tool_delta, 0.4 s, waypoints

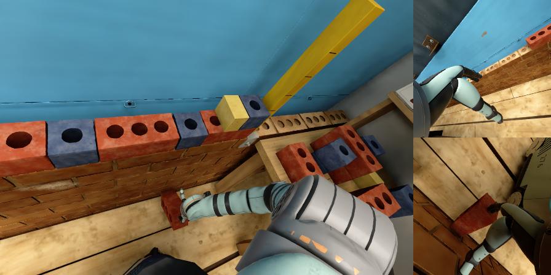R 202 838 203, -26 70 67, 25 72 -65, 81, tips 13 -31 89, 17 106 93, 4 109 91. L -387 64 -351, 0 100 0, 71 0 -71, 81, tips 13 10 103, 18 -89 104, 3 -90 105. Base. Head -49 38. Camera 1067, 31 79 54, 93 -36 0

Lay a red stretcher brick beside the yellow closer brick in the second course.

R500481515514501501500t500500501i501487507m499475509 L501500499500500500500 B500500500
